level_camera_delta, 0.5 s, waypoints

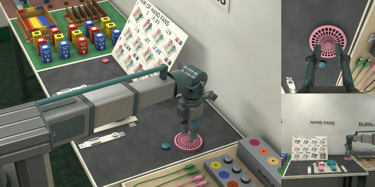R 156 1039 1238, 0 100 0, 57 0 -82, 33. Camera 1084, -1 58 82, 100 1 0

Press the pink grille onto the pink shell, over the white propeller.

R500516500
